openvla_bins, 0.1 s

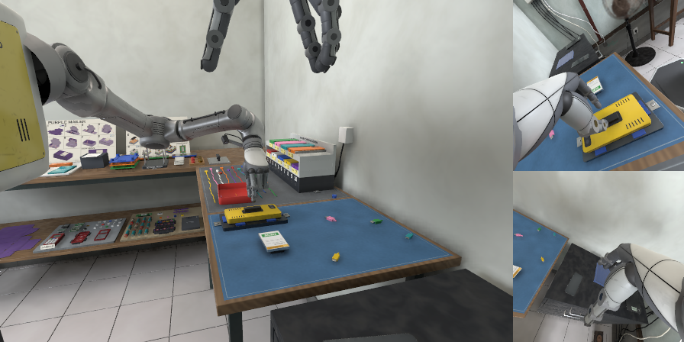R 10 -123 292, 1 97 25, 100 -2 4, 104, tips 9 -10 133, 25 112 135, 7 113 135, -11 113 131. L -15 75 813, -4 98 20, -28 -21 94, 15, tips 15 -28 134, 16 -72 135, 7 -47 81, -10 -43 71. Base. Camera 364, -2 -97 -25

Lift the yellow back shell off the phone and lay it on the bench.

128 128 128 128 128 128 255 128 128 128 128 128 128 128 128 128 128 128 128 128 134 130 128 128 128 38 128 128 128 128 128 128 128 128 128 128 128 128 128 128 128
